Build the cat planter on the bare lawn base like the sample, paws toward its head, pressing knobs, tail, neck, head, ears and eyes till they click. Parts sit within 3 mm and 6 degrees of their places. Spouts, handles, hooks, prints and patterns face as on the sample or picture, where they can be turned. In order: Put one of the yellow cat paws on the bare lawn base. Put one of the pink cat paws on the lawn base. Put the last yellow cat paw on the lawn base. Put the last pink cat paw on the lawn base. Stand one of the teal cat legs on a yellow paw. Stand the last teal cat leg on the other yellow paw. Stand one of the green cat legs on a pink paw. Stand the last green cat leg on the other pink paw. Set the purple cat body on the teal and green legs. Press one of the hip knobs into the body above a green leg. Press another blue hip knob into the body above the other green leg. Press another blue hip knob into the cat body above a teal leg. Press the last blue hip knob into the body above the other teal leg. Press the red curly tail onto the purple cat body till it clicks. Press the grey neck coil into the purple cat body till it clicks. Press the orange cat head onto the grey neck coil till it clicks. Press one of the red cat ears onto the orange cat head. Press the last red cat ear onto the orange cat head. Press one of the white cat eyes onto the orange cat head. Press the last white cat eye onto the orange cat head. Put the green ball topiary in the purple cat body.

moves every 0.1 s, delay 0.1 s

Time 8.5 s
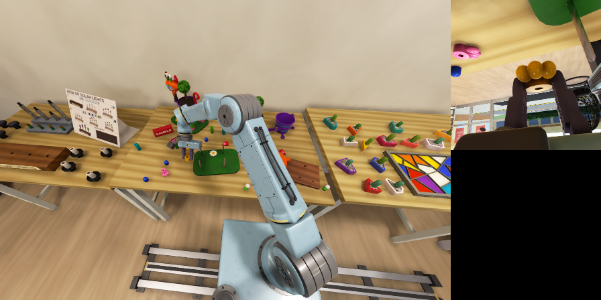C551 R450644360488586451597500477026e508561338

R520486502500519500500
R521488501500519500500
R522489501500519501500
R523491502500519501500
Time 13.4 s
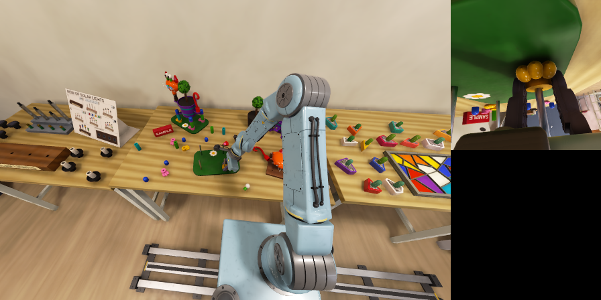C551 R495666364450586494510499401027e546549339

hold
hold
hold
R500501502
R499502505
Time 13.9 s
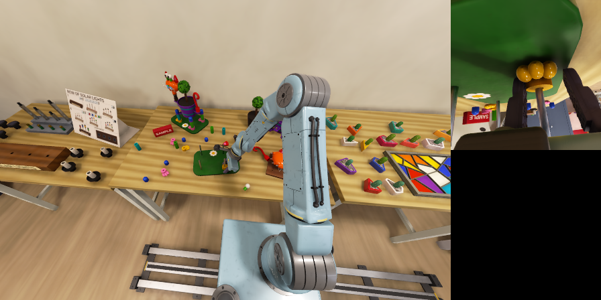C551 R495666365450586494510499401039e546549339

hold
hold
R500500501
hold
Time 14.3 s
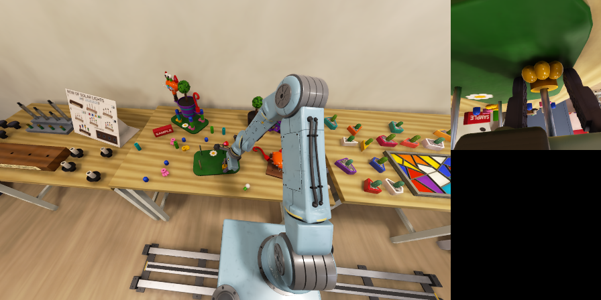C551 R495667366450586494510499401039e545550340

R501499500
R506490500
R511478501
R512463502500501500500
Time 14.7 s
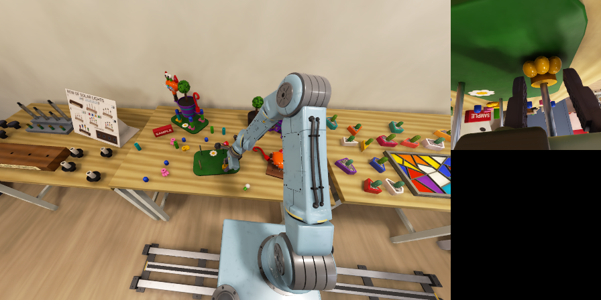C551 R497664366450586494510499401039e545548338

R508453502500503500504
R493451500500508500500
R477456499500513500500
R461466499500515500500
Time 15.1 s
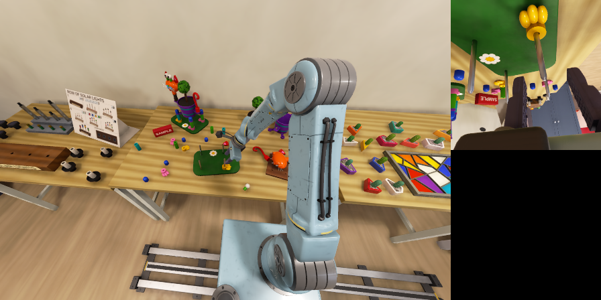C551 R497644366450586498502499400043e543535325

R452477498500516500500
R447487498500516500500
R445491498501516500500
R446496498501516500500
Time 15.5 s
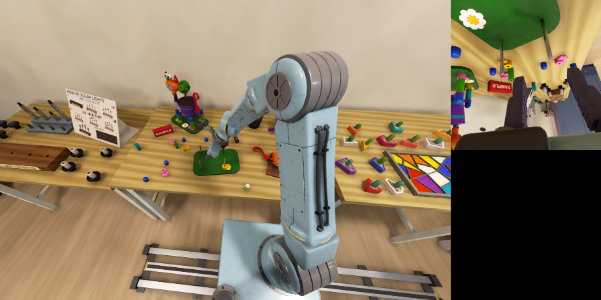C551 R473635365452587512475499403043e527529313

R446499497501516501500
R448501497501515501500
R451503498500515500500
R452506498500514500500
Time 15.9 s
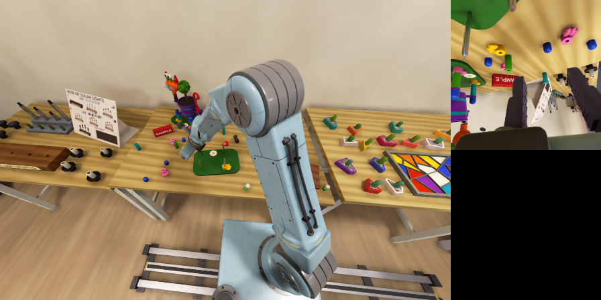C551 R453635364455587522456499410043e513531308

R451509498501514500500
R454516498501515500500
R455524498501516500500
R461534498500515500500
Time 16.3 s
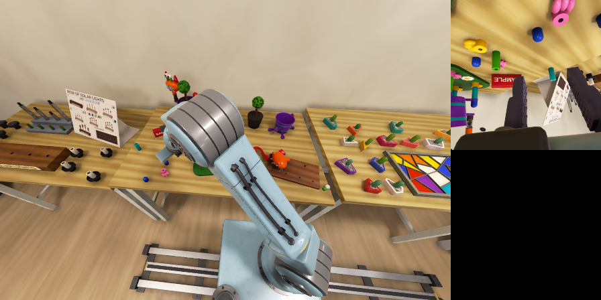C551 R433640363461587531437499423043e491539299

R472542498500514500500
R484541498501510500500
R491533498501505500500
R497521499
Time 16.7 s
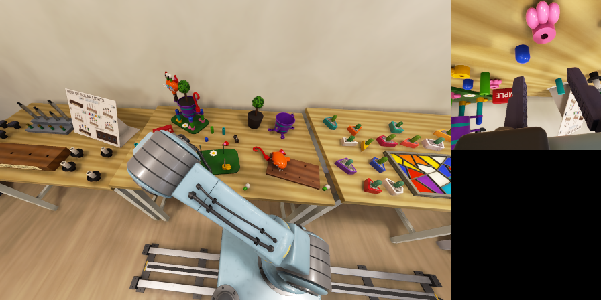C551 R422657362468587538424500435043e472554293

hold
R500502499
hold
hold
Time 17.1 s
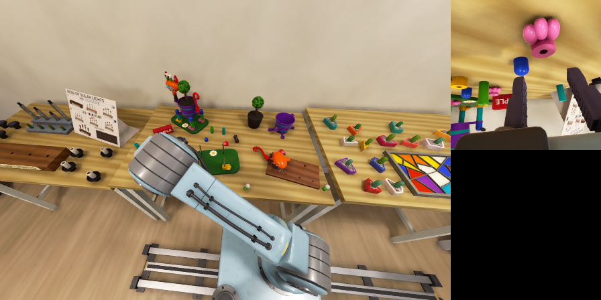C551 R421660361468587538424500436043e470558295

R499507498
R497514495
R497518494
R497517495
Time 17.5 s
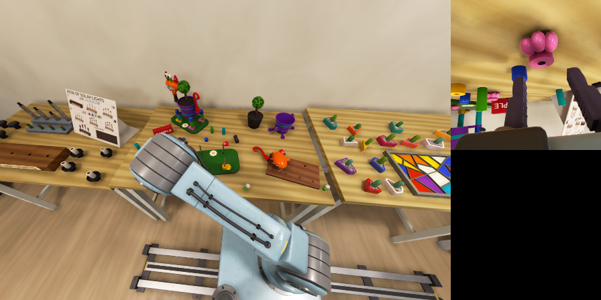C551 R420664360468587538424500436043e470559296

R497513497
R498510498
R499505499
hold
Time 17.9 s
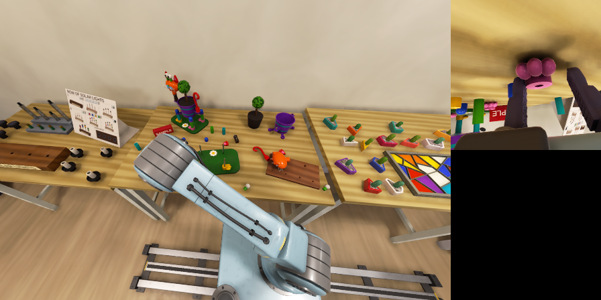C551 R419670358468587538423500436043e469562299

hold
R500500499499500500477
hold
R500500500
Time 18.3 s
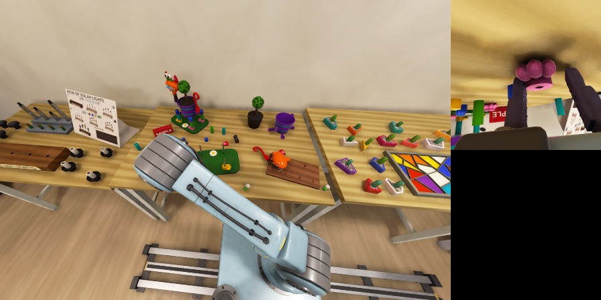C551 R419670358468587537423499436036e469562299

hold
hold
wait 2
R500500500500500500490
hold
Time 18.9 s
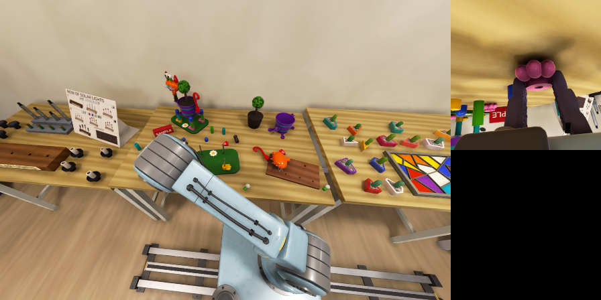C551 R419670358468587537423499436026e469562299

hold
hold
hold
R500489500
R501477500
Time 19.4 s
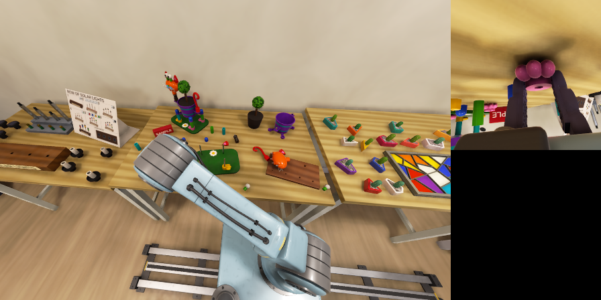C551 R419669358468587537423499436026e469562299

R508469500500495500500
R516469501500489500500e533469516
R524475503500485500500e545468532
R528481502500482500500e551473538
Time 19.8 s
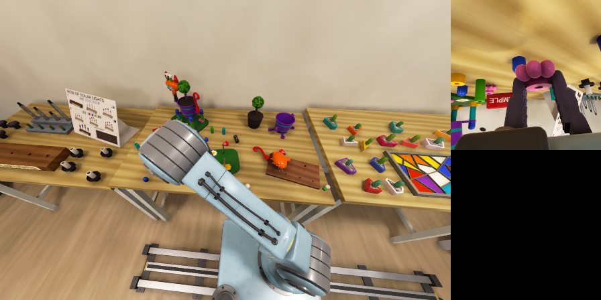C551 R424656359464587534431500428026e476553298

R529484502499481500500e552478537
R530485502499482500500e549483531
R530485502500482500500e547486525
R530485501499481500500e545488520
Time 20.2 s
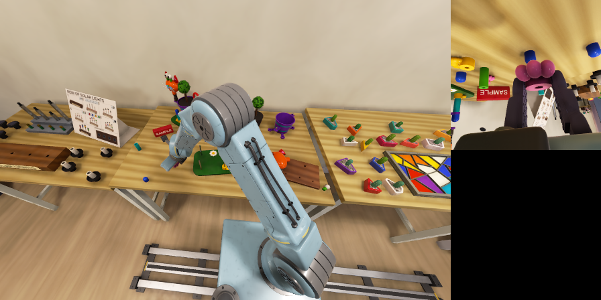C551 R437649359456587523453499411026e497543313

R529485501499481500500
R529485502499481500500
R531485502499481500500
R531485501500481500500
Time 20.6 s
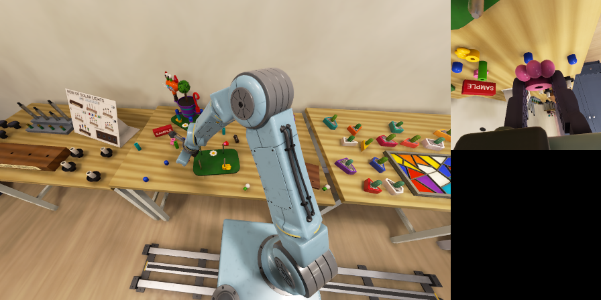C551 R449642360451586509480499402026e515538320

R532487501500481500500
R531491502499483500500
R523501502499489500500
R514510501499495500500
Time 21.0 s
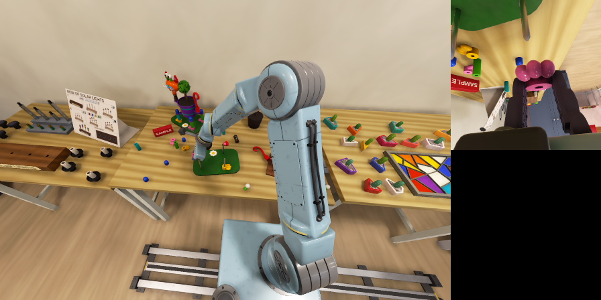C551 R463638361449586495507499400026e530536323

R506510501500498500500
hold
hold
hold
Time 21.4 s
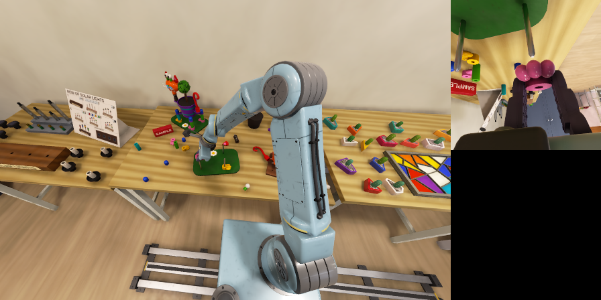C551 R465640361449586494509499400026e532537325

R501507501500502499500
R501513502500503499500
R500514501
R501511500500501500500
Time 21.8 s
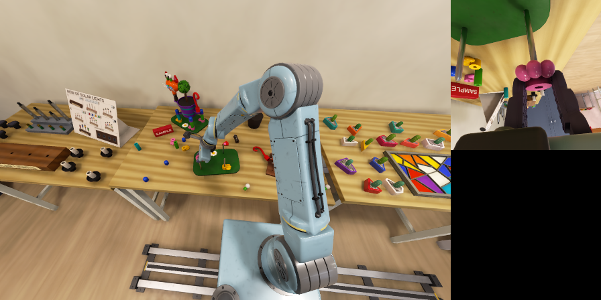C551 R465644362450587495507499400026e531538326

R500510500
R500513500
R500519500
R500525500
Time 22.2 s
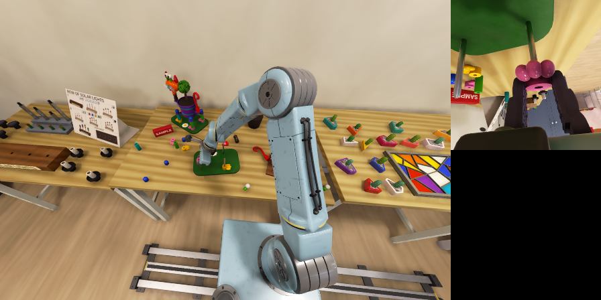C551 R465649362450587496506499400026e531541330

R500529500
R500528499
R500524499
R500518499
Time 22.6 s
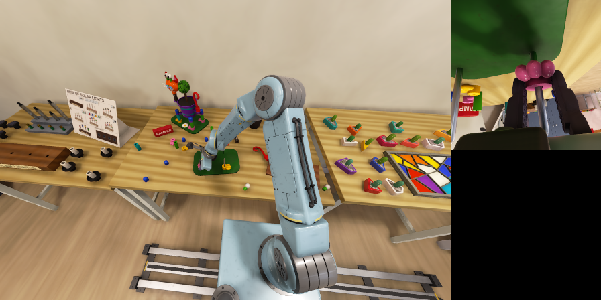C551 R465661362450586496506499400026e531549337

R500512499
R500508499
R500504499
hold
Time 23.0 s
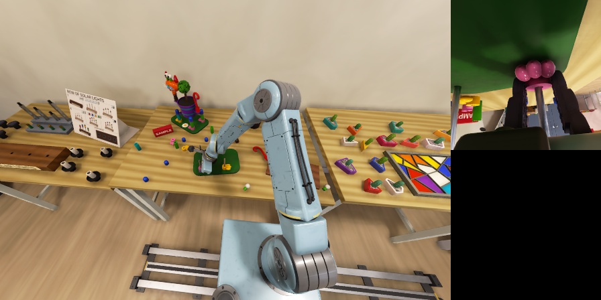C551 R465666362450586496506499400026e532554341

hold
R500500500
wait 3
R500500500500500500513
hold
hold
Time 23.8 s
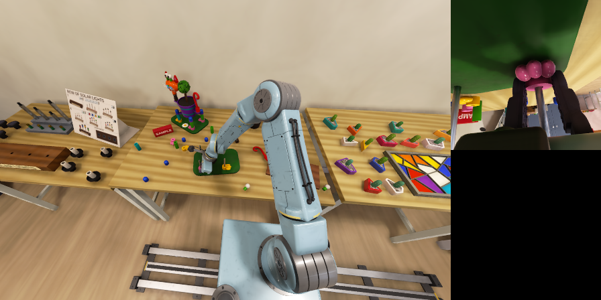C551 R465666362450586496506499400030e532554341

hold
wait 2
R500501502
R501499505
R505490505
